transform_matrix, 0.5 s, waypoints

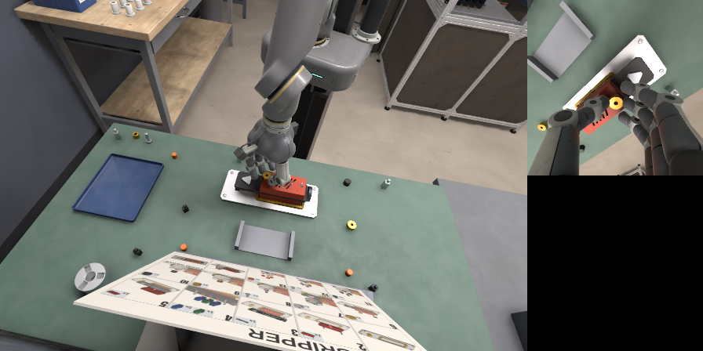R 430 92 99, 0 0 -100, -46 -89 0, 21, tips 0 -22 176, 30 17 177, 0 22 179, -30 18 177. Base. Camera 817 231 641, -56 -22 -80, -47 88 9
matrix: 0.888 -0.460 0.001 0.430 -0.460 -0.888 0.003 0.092 0.000 -0.003 -1.000 0.099; gripper: 0.021; thumb: 0.000 -0.022 0.176; index: 0.030 0.017 0.177; middle: 0.000 0.022 0.179; ring: -0.030 0.018 0.177
base: 0.000 0.000 0.000

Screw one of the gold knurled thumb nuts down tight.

matrix: 0.721 -0.693 0.001 0.430 -0.693 -0.721 0.003 0.092 -0.001 -0.003 -1.000 0.099; gripper: 0.006; thumb: 0.000 -0.019 0.175; index: 0.030 0.019 0.177; middle: 0.000 0.016 0.177; ring: -0.030 0.019 0.177
